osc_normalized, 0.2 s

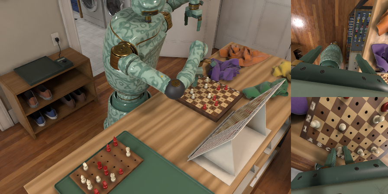R 445 -6 821, 0 -1 -100, 51 -86 0, 24. L 263 428 946, 0 0 -100, 89 -46 1, 110. Base. Camera 742 -1084 1630, -38 67 -64, 88 47 -3

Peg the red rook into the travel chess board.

[0.000, -0.010, 0.107, 0.000, 0.000, 0.000, 0.56, 0.000, 0.000, 0.000, 0.000, 0.000, 0.000, -1.00, 0.000, 0.000, 0.000]
